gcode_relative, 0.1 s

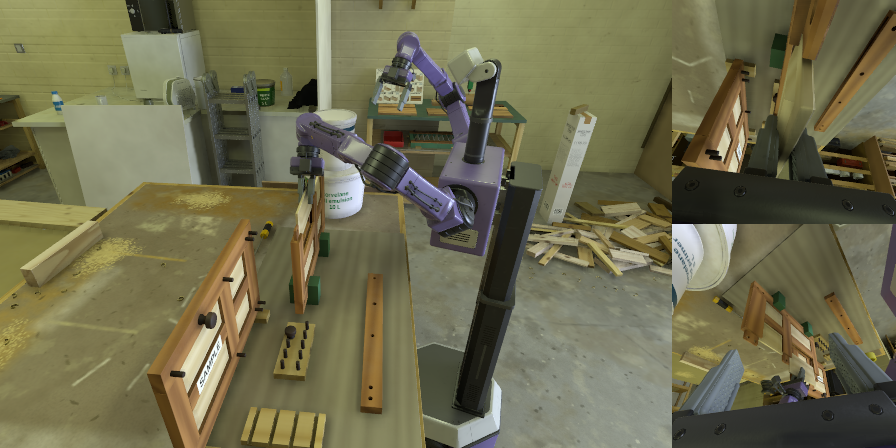R 378 -137 512, 17 46 -87, -97 21 -8, 94. L 482 323 327, -14 48 -87, -96 -28 0, 17. Base. Camera 4 1259 866, 33 -80 -51, -93 -38 0

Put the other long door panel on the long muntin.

T1 G91 G1 X0.0 Y0.0 Z0.0 A0.0 B0.0 C0.0 S94.0
T2 G91 G1 X-0.2 Y-0.1 Z-2.1 A0.0 B0.0 C0.0 S0.0
